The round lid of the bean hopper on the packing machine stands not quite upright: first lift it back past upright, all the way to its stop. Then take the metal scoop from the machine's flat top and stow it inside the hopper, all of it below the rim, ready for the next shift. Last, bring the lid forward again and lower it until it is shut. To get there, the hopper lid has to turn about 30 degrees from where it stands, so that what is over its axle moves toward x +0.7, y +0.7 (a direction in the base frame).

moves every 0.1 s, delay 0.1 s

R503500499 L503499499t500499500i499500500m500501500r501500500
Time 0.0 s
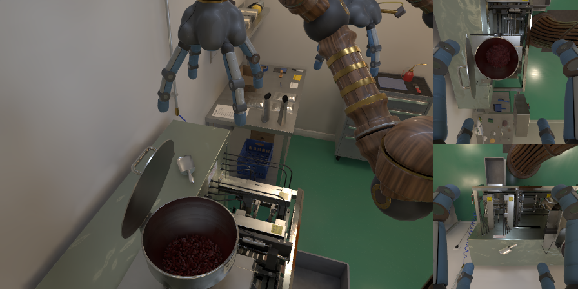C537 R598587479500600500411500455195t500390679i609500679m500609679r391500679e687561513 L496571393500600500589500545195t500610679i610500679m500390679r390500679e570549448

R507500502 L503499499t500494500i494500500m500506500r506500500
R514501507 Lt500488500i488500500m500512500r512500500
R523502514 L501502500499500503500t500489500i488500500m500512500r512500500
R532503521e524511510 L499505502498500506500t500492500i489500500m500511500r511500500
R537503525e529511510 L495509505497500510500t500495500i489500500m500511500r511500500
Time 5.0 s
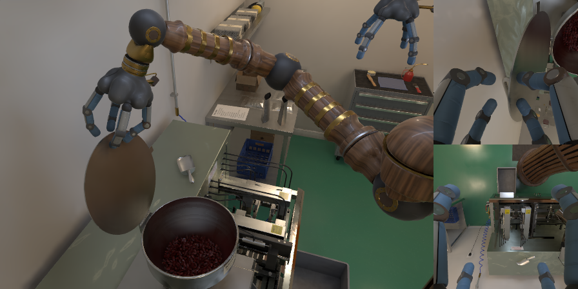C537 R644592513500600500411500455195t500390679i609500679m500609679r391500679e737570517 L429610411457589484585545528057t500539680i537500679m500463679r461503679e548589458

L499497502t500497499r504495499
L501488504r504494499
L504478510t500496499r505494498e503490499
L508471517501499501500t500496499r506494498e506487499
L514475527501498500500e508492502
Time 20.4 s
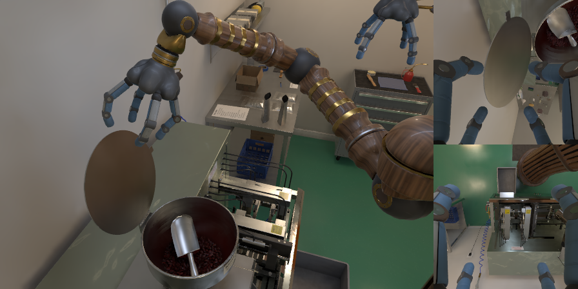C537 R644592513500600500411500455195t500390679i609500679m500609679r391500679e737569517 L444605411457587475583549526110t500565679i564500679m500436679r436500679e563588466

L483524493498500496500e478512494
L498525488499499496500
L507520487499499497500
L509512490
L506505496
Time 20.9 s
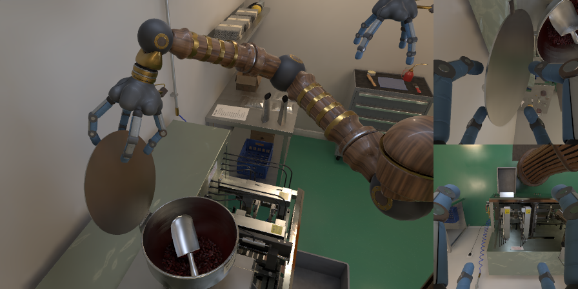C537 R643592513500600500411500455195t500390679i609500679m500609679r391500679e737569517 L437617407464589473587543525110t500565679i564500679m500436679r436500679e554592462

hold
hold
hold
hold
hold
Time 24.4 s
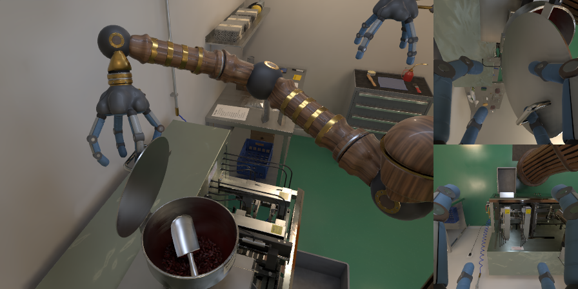C537 R644592513500600500411500455195t500390679i609500679m500609679r391500679e738570517 L441624403507590456582520553110t500565679i565500679m500435679r436500679e535592450

L542504482500491514500e537517528
L544506481500490514500e536520525
L541510482501490514500e533521521
L537514483503489513500e529521517
L534518483504489513500e528522515
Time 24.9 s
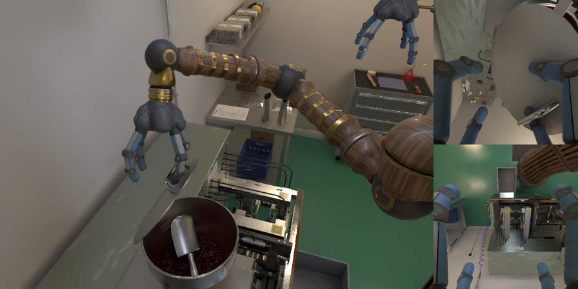C537 R644592513500600500411500455195t500390679i609500679m500609679r391500679e737569517 L462629394490590458564538567110t500565679i565500679m500435679r435501679e555600465

L532520482504490512500e527520513
L530522483506490512500e523520510
L529524484507490512500r501498499e522521509
L527525486507490511500
L525526487508491510500
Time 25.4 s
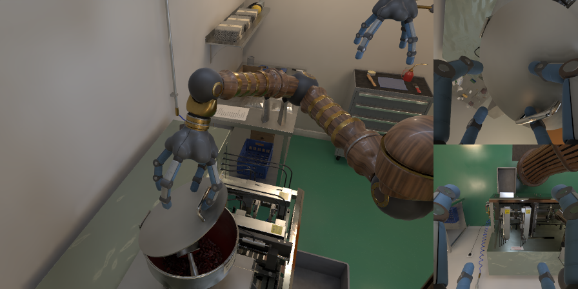C537 R643592513500600500411500455195t500390679i609500679m500609679r391500679e737569517 L478643385475591466537541583110t500565679i565500679m500435679r434500679e571612472

L520525488508493509500
L516523490508494508500
L512519492507495507500r502499500e510507503
L509516494506496505500
L508512495504497503500
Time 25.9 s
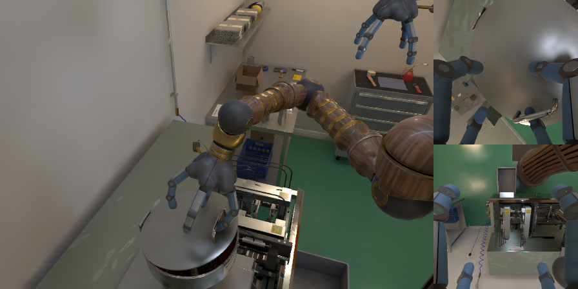C537 R643592513500600500411500455195t500390679i609500679m500609679r391500679e737569517 L485656380464590476521533592110t500565679i565500679m500435679r434500679e576616473

L507510496503498503500r503499500
L506508497503499503500r503498500
L505506497503499502500r504498500
L504504497502499501500
L503503497501499501500
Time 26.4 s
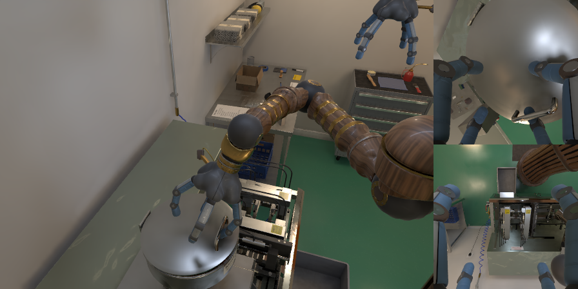C537 R644592513500600500411500455195t500390679i609500679m500609679r391500679e737569517 L486660379460589479517529594110t500565679i565500679m500435679r435500679e576618474

L503503498501499501500
L503502498501500501500r503499499
L503501498501500501500
L503501498
L503502498501500500500
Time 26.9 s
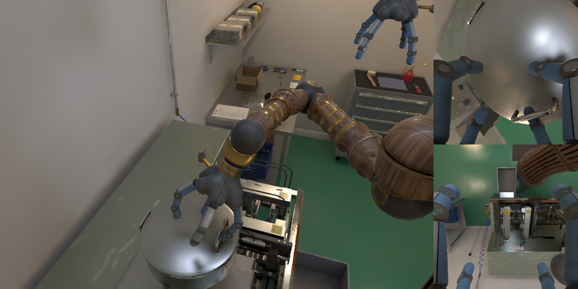C537 R644592513500600500411500455195t500390679i609500679m500609679r391500679e737569517 L487662379458589481515528595110t500565679i565500679m500435679r436500679e576619474

L503502498501500500500r502499500
L503501498501500501500
L503501498501500501500
L503501498501499501500
L503501499
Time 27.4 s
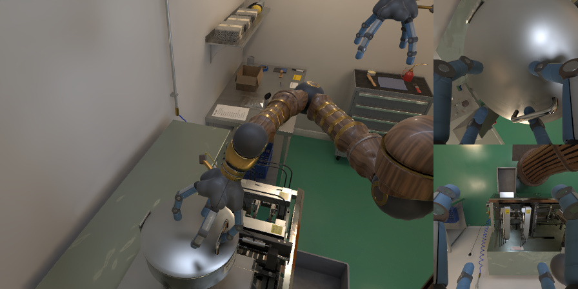C537 R644592513500600500411500455195t500390679i609500679m500609679r391500679e737569517 L487664378457589482515526595110t500565679i565500679m500435679r436500679e576619473

L502501499
Lr499501500
hold
Lr498501500
hold
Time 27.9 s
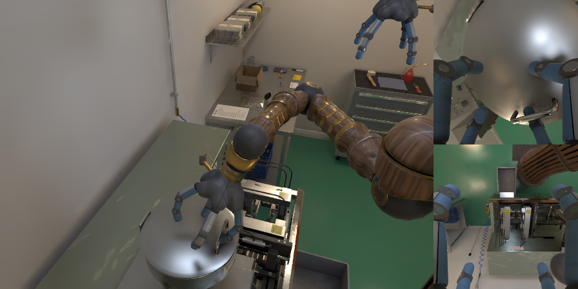C537 R643592513500600500411500455195t500390679i609500679m500609679r391500679e737569517 L487664378457589482514526596110t500565679i565500679m500435679r436500679e576620473

hold
L503499500
L503499501
hold
hold
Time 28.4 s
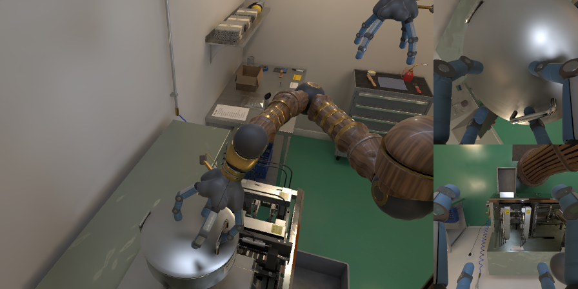C537 R644592513500600500411500455195t500390679i609500679m500609679r391500679e737569517 L487664379457589482514526596110t500565679i565500679m500435679r436500679e577620474

hold
hold
hold
hold
hold
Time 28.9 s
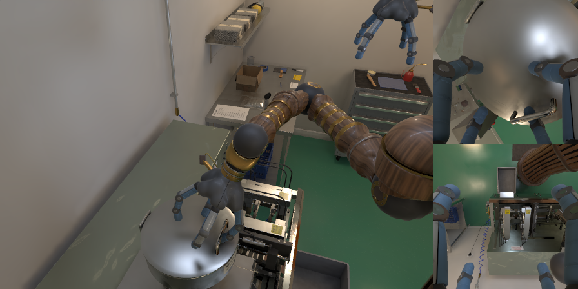C537 R643592513500600500411500455195t500390679i609500679m500609679r391500679e737569517 L487664379457589482514526596110t500565679i565500679m500435679r436500679e577620474

L508500497502501498500
L513500494503501496500
L516499492504500494500
L516497492504500494500
L512487494503501494500
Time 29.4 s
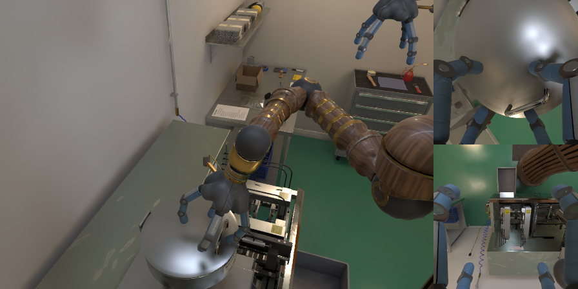C537 R644592513500600500411500455195t500390679i609500679m500609679r391500679e737569517 L492664377463592487516520596110t500565679i565500679m500435679r436500679e573615473

L508475495503501495500e492473496
L505464497503500496500e494468495
L503457498502500496500e495471495
L502456498501500496500e496474494
L501461499501500497500e498477494
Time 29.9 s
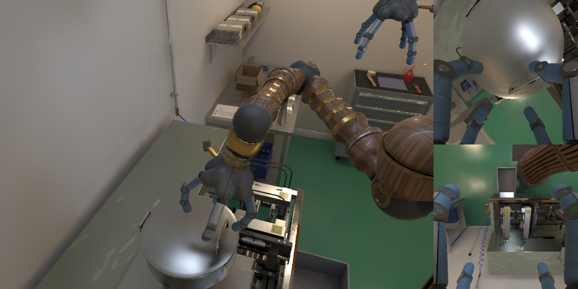C537 R644592513500600500411500455195t500390679i609500679m500609679r391500679e737569517 L495647376471595492519514597110t500565679i565500679m500435679r435500679e567599469

L501470499501500498500e499485496
L501479499501500498500
L501490498
L502497499
hold
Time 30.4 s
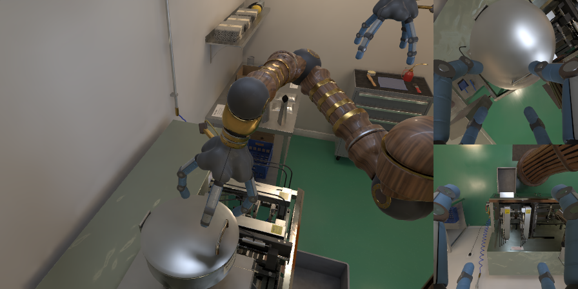C537 R643592513500600500411500455195t500390679i609500679m500609679r391500679e737570517 L495636375474596493520512597110t500565679i565500679m500435679r435500679e565589466

hold
hold
hold
hold
hold
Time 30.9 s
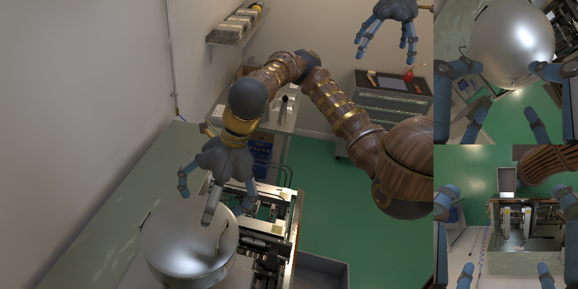C537 R644592513500600500411500455195t500390679i609500679m500609679r391500679e737570517 L495636376474596493520512597110t500565679i565500679m500435679r435500679e565589467

hold
hold
hold
hold
hold
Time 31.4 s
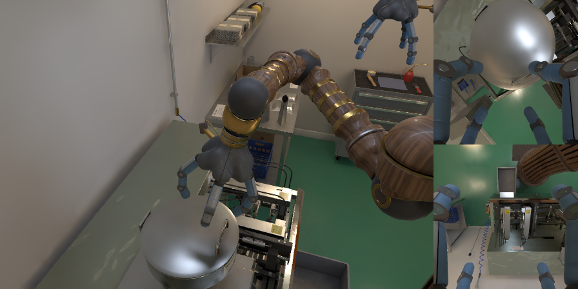C537 R644592513500600500411500455195t500390679i609500679m500609679r391500679e737570517 L495636376474596493520512597110t500565679i565500679m500435679r435500679e565589466

done
